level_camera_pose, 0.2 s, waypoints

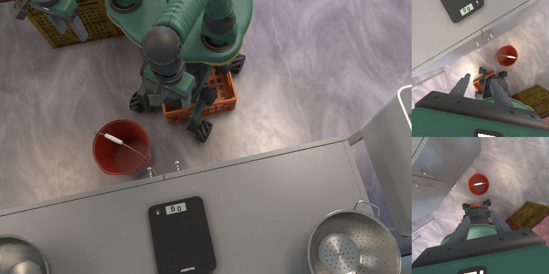R -380 823 545, 1 100 -1, -92 1 38, 56. L -90 837 348, 1 100 0, -87 1 49, 56. Camera 1857, -1 96 28, 100 1 0
R405706386501600499408501538056 L478709337501600500413501549056

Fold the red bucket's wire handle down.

R400716381503600497406504533056 L472719336501600498419502559056
